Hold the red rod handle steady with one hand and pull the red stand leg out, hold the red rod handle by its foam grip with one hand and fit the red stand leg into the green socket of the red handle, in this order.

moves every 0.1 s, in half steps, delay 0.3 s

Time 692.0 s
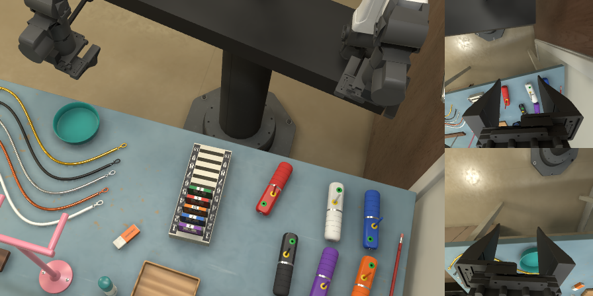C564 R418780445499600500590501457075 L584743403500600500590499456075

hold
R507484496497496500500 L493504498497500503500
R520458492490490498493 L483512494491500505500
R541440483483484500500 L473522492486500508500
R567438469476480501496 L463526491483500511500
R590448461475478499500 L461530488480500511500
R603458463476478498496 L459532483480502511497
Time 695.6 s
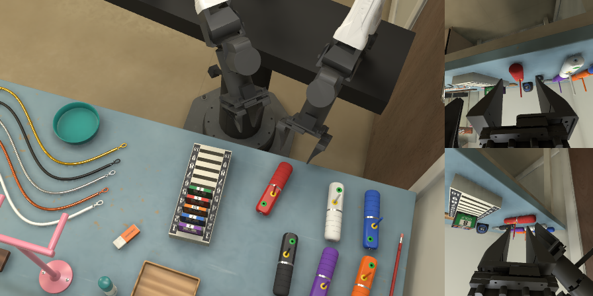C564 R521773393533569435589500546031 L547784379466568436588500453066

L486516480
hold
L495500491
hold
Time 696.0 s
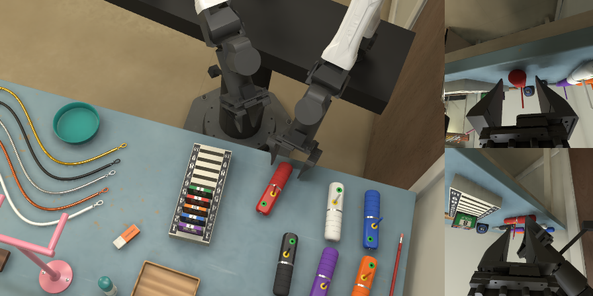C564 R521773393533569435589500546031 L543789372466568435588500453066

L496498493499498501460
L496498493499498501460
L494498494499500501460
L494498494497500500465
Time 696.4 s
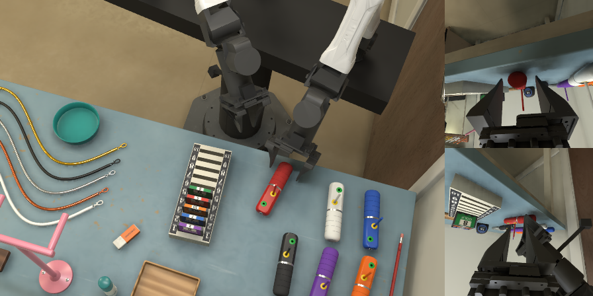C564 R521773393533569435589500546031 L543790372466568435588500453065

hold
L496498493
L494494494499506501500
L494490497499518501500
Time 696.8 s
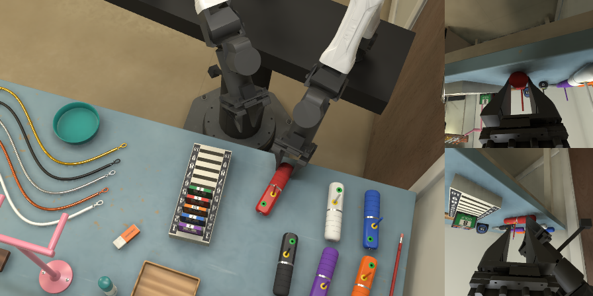C564 R521773393533569435589500546031 L542790372466568435588499453034

L493488498499528501500
L497488497499534501500
L497490500499540501500
L499494501499540501500
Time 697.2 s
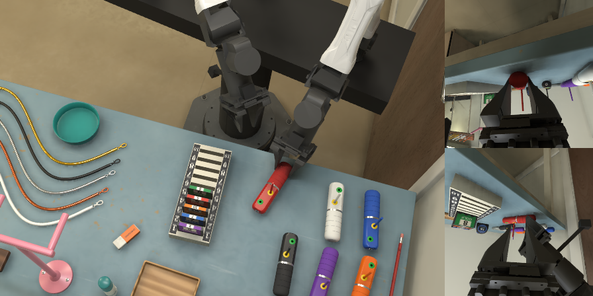C564 R521773393533569435589500546031 L542790372460568439583500445034

L497496500501540501500
L496496498501540501500
L496496498500540503500
L497498503499540501500
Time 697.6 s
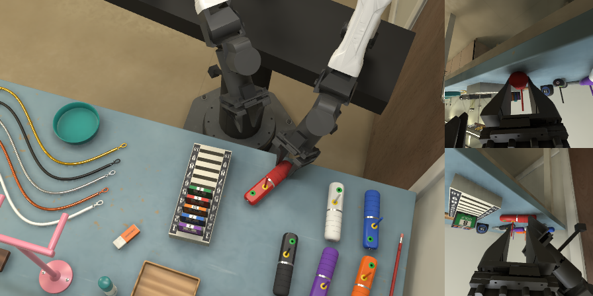C564 R521773393533569435589500546031 L542790374445569452566500425034

L499500501499540501500
L499500501500542503500
L497500500500542503500
L497500500500540503500
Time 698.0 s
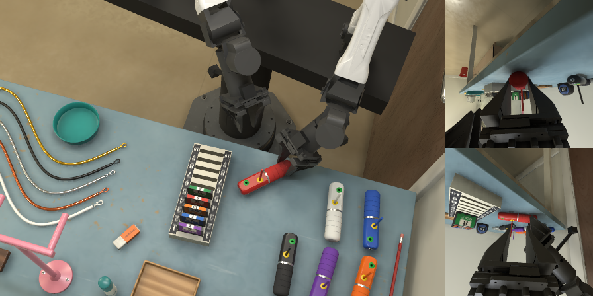C564 R521773393533569435589500546031 L542790375434569469543501410034

L497500500500540503500
L499500501500540503500
L499502501501536501500
L499502501501528501500
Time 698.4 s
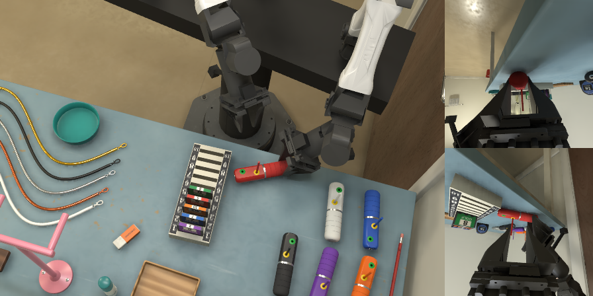C564 R521773393533569435589500546031 L542790376428568489517501401034

L500502500501518501500
hold
hold
hold
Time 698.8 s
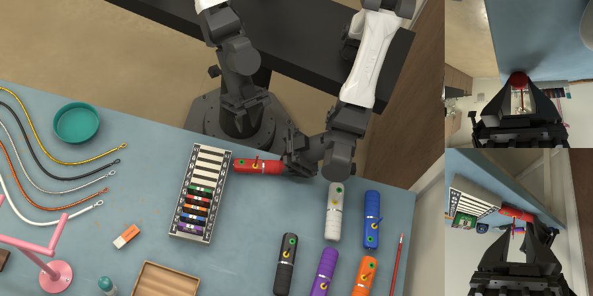C564 R521773393533569435589500546031 L542790376427568503497501400034

R505514468500502500500
R507524441499508501500
R518530423497510500500
R519532421497510500500
R516528433500508500500
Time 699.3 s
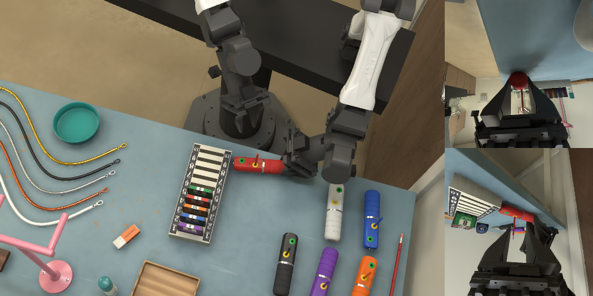C564 R522774389532568434590500545031 L542790376427568504496501400034

R511524454501506501500
R505518476
R496516490501504501500
hold
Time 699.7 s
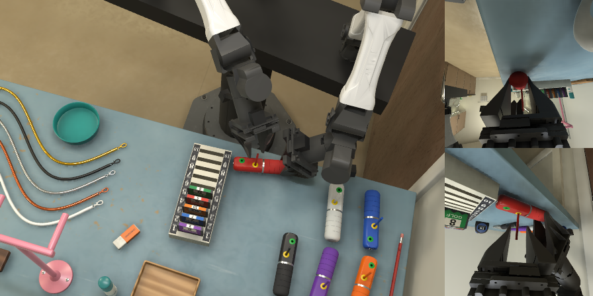C564 R527777376530566431591501540031 L542790376427568504496501400034

hold
hold
R497516500504506502500 L511514506504498493500
R500516500504510502489 L519526512507498487500
R497514497503510503500 L521528513506498486500
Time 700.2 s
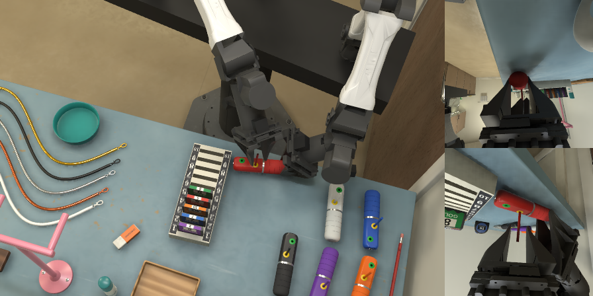C564 R527777374529566430592501540031 L542790376427568504496501400034

R499512499501506501500
hold
hold
R504512502501500501480
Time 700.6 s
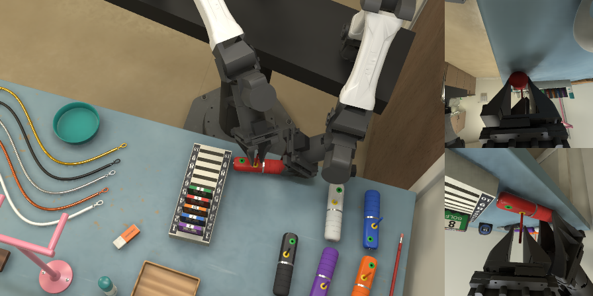C564 R527778373525566430594501535020 L542790376427568504496501400034

hold
hold
hold
hold
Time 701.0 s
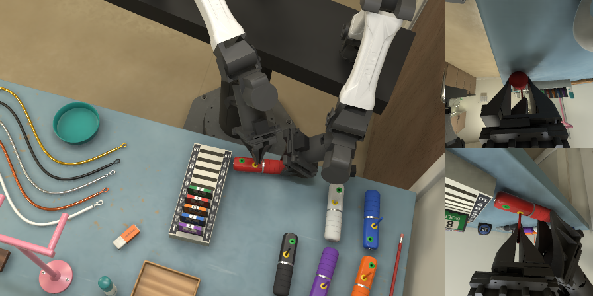C564 R528777374526566430593501536004 L542790376427569504496501400034

hold
R506478489493502496500 L526534516510496482500
R512448478486502491500 L533540521512496478500
R515416466479500487500 L540546525513496476500
R522386457471500484500 L547552530515496472500
R527366450465500481500 L553560535518494467500
R527356444461500479500 L558566541519494465500
R527372453461500482500 L558568544521494464500
R515412475
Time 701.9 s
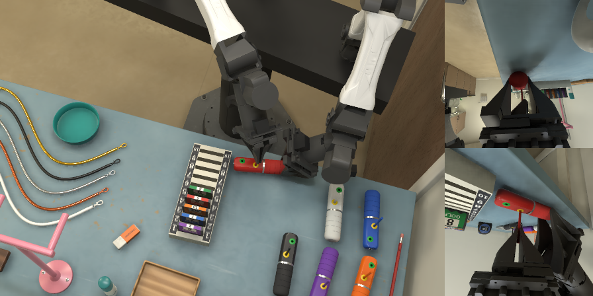C564 R528773372527564428594500535004 L543791376428570503497501400034

R503454489486500497500
R501486499497500503500 L558566544519496465500
R497514511508500506500 L551564542519496468500
R492534521517500509500 L547560541518496469500
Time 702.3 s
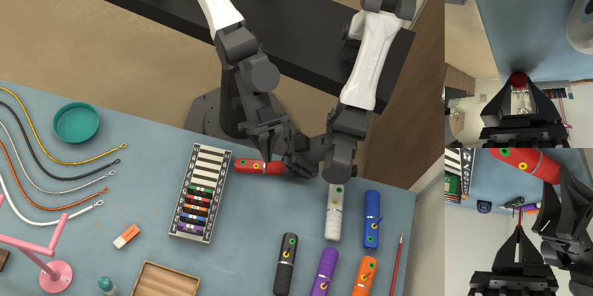C564 R531759366531550419594499535004 L543791376428570503497501400034

R489556529522498509500 L543556537516496474500
R489566529524498511500 L543552534515496475500
R495556524518498508500 L540552534
hold
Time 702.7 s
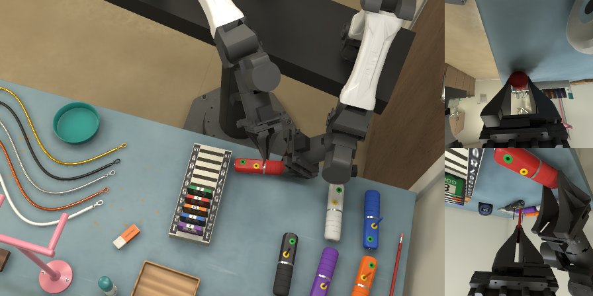C564 R529762370529558424594500535004 L543790376428569503497501400034

R501528507507500502500 L540552534
R500528506
R498524504
R501516504 L539550532515496478500
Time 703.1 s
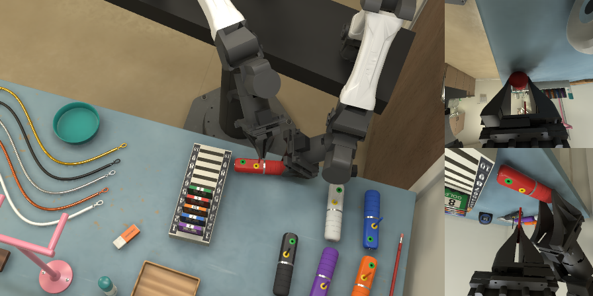C564 R529767372528563427593501536004 L542790376428569503496501400034

R487506507501500501500 L529540525512498483500
R474502513500498500500 L518530519509498489500
R467506520503498500500 L517530517509498489500
R467502518 L519530517509498489500
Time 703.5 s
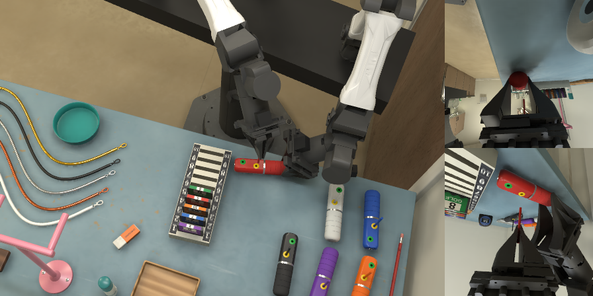C564 R527768372527564428593501536004 L543790376428569503497501400034

R474492508497500500500 L521530516
R483484502
R492480497
R494482497
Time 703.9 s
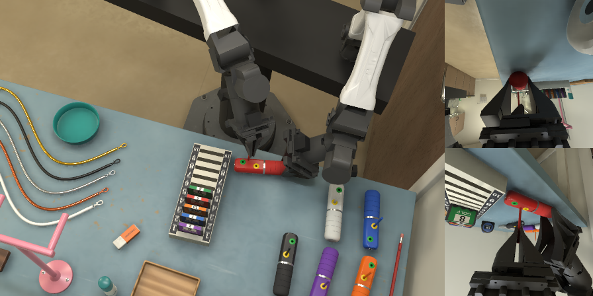C564 R521774377526567431593501536004 L543790376428569503497501400034

R496486498
hold
hold
hold
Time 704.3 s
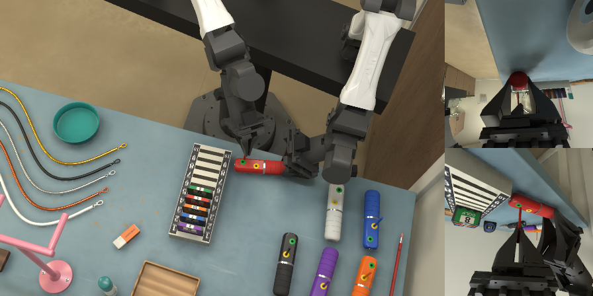C564 R520773376526566430593501536004 L543790376428569503497501400034

hold
R496498498499498499500
R492512500500498500500
R493508501
R493504504497500500500
R491522508501500501500
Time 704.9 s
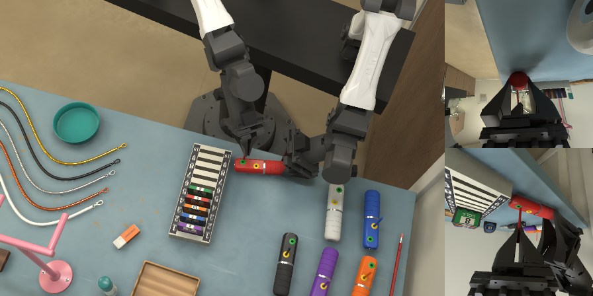C564 R520775377526567431593501536004 L542790376428569503497501400034

R490540507506500503500
R491538505
R493536504506500503500
R494538503
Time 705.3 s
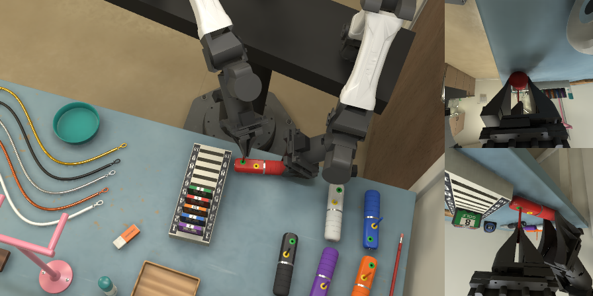C564 R520775376527564428593501536004 L543790376428569503497501400034

R494542503508500503500
R491550514515500507500
R488560525524500511500
R484562526
hold
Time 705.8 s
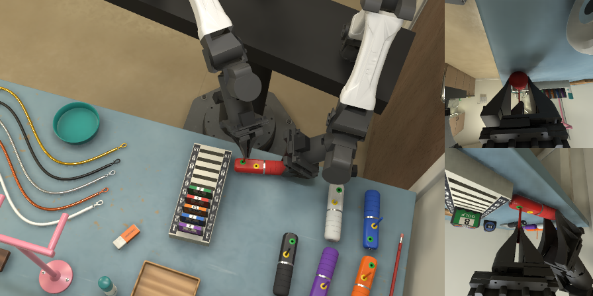C564 R520775376527564428593501536004 L543790376428569503497501400034

hold
R491524520510500505500
R493492513503500500500
R488484508500500500500
R494484506499500499500
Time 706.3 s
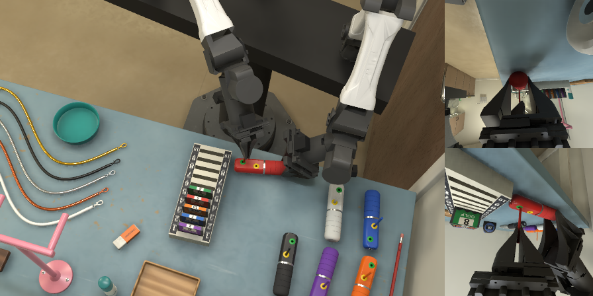C564 R521775376527566429593501537004 L543790376428569503497501400034

R494486503
R494490503
R494496503
R493504504
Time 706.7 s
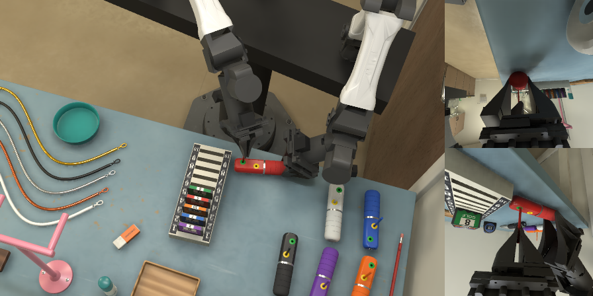C564 R520775376527565429593501536004 L542790376428569503497501400034

R491522508501500501500
R491538508506500503500
R491538508
R491536505
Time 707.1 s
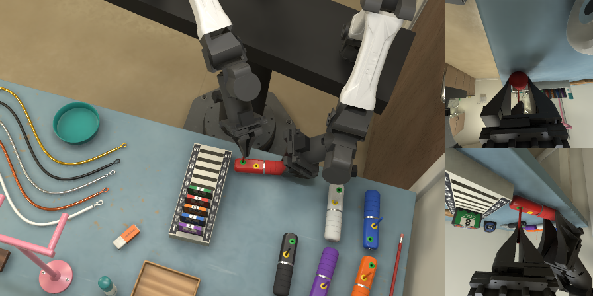C564 R520775376528564428593501536004 L543790376428569503497501400034

R493538504
R493542504
R490550515514500506500
R487558527522500509500
R485560528524500511500
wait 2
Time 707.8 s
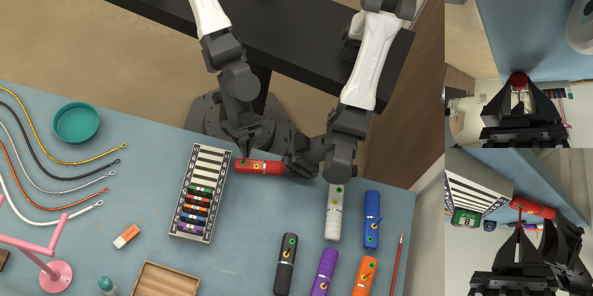C564 R520775376528564428593501537004 L543790376428569503497501400034

R491518514508500503500
R496482501499500499500
R497474497496502498500
R497474494494502500500
R494474494
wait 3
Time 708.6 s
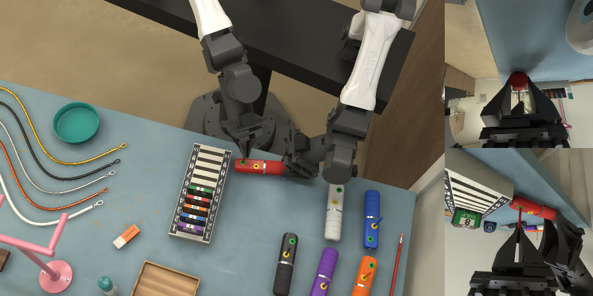C564 R520775375527565429593501536004 L543790376428569503497501400034

hold
R494504500501502501500
R491532505507502504500
R490544510510500505500
R487556515514500506500
R485572522518502508500
R482584528521502510500
R481586529
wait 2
R482580525
R484574521517502509500
R485568519515502507500
R487564518
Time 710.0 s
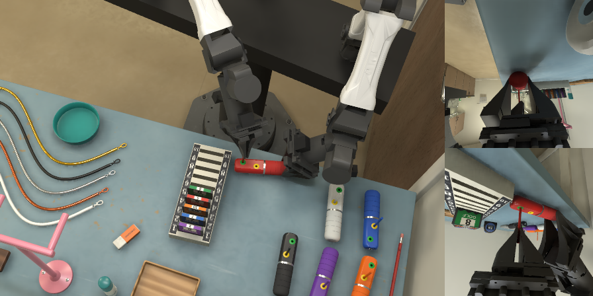C564 R520776376527566429593501536004 L543790376428569503497501400034

R487560518513502507500
R487554515
R487552512511502506500
R490548510
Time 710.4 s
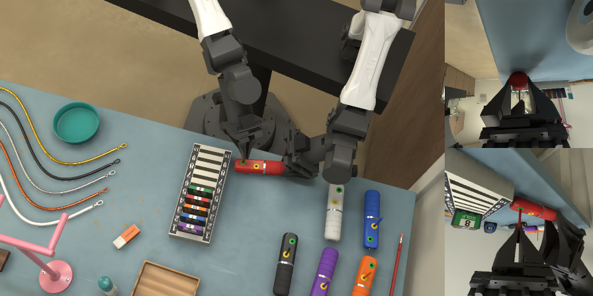C564 R520776375527565429593501536004 L543790376428569503497501400034

hold
hold
hold
R487566524517500509500
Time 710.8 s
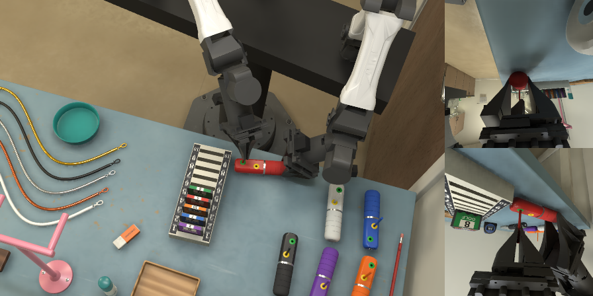C564 R520777375527566429593501536004 L543790376428569503497501400034

R482586536525500512500
R473604547532502514500
R466622560541500517500
R461644575546500520500
R455664592553500524500
R448686605560500526500
R440706617567500530500
